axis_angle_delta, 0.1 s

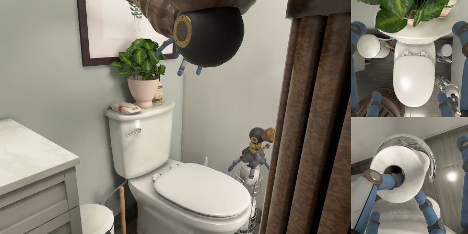R 759 -332 430, 32 -16 -94, -84 41 -35, 29, tips 0 -24 179, 116 0 177, 0 25 179, -116 0 177. L 816 97 1037, 31 34 -89, 95 -17 26, 195, tips 0 109 179, 110 0 179, 0 -109 179, -110 0 179. Camera -375 420 1167, 92 -24 -31, -25 -97 2

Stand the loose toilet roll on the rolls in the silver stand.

right position: 0.0 0.0 -3.3; rotation: 0.14 -0.94 0.32 0.3; gripper: 1.5; thumb: 0.0 0.7 -0.3; index: 0.1 0.0 0.0; middle: 0.0 -1.1 -0.6; ring: 0.0 0.0 0.0
left position: 0.0 0.0 0.0; thumb: 0.0 0.0 0.1; index: 0.0 0.0 0.0; middle: 0.0 0.0 0.0; ring: 0.0 0.0 0.0
